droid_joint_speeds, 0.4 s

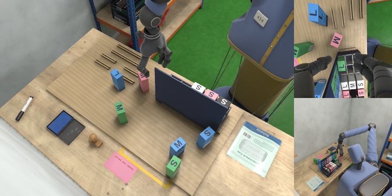R joints 136 38 -125 122 -65 28 -14, 637 -181 1097, 0 6 -100, -100 -7 -1, 66, tips 0 -45 177, 15 43 178, -15 43 178. Torso joints 647. Base. Camera 1016 328 1916, -28 -43 -86, -80 60 -5

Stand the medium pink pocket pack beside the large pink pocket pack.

[0.08, -0.02, -0.15, -0.11, -0.02, 0.08, -1.42, 0.57, 0.000, 0.000, 0.000, 0.000, 0.000, 0.000, 0.000, 0.000, 0.000, 0.001, 0.000, 0.000, 0.000]
